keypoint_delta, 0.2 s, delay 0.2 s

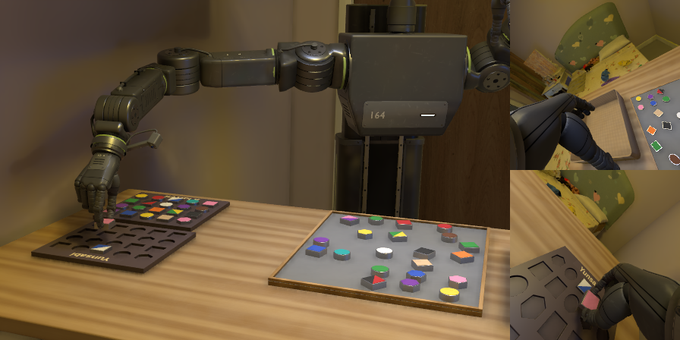R -266 359 1148, 0 100 1, -24 1 -97, 14, tips 13 20 104, 13 58 105, 6 37 56, -8 35 50, -18 34 45. L 422 42 1145, 0 100 0, -5 0 100, 81, tips 13 10 103, 18 -89 104, 3 -90 105, -11 -90 102, -24 -88 86. Base. Camera 415, 0 23 97, 100 -1 0

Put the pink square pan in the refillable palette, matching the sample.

R426513489497499484501499512t500505499i500496499m500500500r500500500l500500501 L500500500500500500500500500
